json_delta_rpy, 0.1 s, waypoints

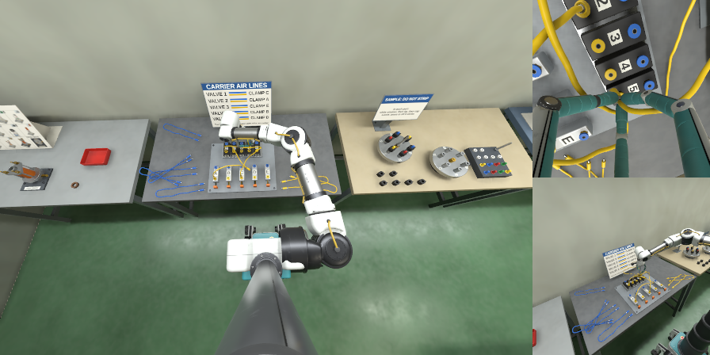R 647 84 147, 13 -23 -96, 62 -74 26, 2, tips 0 -11 199, 5 3 200, -5 3 199. Base. Head -2 69. Camera 34 -4 1144, 36 -1 -93, -4 -100 0

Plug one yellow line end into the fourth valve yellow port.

{"arm": {"position": {"x": 0.7, "y": 1.9, "z": -8.3}, "rotation": {"roll": 2.9, "pitch": -2.6, "yaw": 0.9}, "grip": 0.03, "thumb": {"thumb_x": 0.0, "thumb_y": 12.3, "thumb_z": -4.2}, "index": {"index_x": -16.5, "index_y": -9.7, "index_z": -7.2}, "middle": {"middle_x": 16.1, "middle_y": -10.1, "middle_z": -7.2}}}
